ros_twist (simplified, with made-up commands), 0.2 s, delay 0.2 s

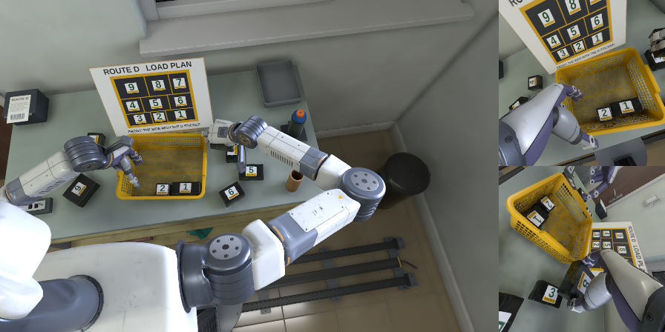R 498 -237 128, 32 -8 -95, 29 96 2, 73, tips 15 3 125, 23 91 126, 6 91 125, -10 42 56, -22 42 51. L 411 42 164, -39 -27 -88, -90 -9 43, 90, tips 15 6 124, 24 -99 125, 6 -99 125, -10 -40 66, -22 -39 59. Base. Camera 46 -255 1052, 35 -6 -93, -15 -99 1

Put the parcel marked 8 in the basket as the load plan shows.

right_twist: {linear: {x: 0.004, y: 0.220, z: 0.034}, angular: {x: -0.02, y: 0.00, z: 0.18}}
right_gripper: {position: 0.058}
right_thumb: {thumb_x: 0.000, thumb_y: 0.000, thumb_z: 0.000}
right_index: {index_x: 0.000, index_y: 0.000, index_z: 0.000}
right_middle: {middle_x: 0.000, middle_y: 0.000, middle_z: 0.000}
right_ring: {ring_x: 0.000, ring_y: 0.000, ring_z: 0.000}
right_little: {little_x: 0.000, little_y: 0.000, little_z: 0.000}
left_twist: {linear: {x: 0.018, y: 0.189, z: -0.016}, angular: {x: 0.20, y: -0.30, z: 0.64}}
left_gripper: {position: 0.089}
left_thumb: {thumb_x: 0.000, thumb_y: 0.000, thumb_z: 0.000}
left_index: {index_x: 0.000, index_y: 0.000, index_z: 0.000}
left_middle: {middle_x: 0.000, middle_y: 0.000, middle_z: 0.000}
left_ring: {ring_x: 0.000, ring_y: 0.000, ring_z: 0.000}
left_little: {little_x: 0.000, little_y: 0.000, little_z: 0.000}
cmd_vel: {linear: {x: 0.000, y: 0.000}, angular: {z: 0.00}}
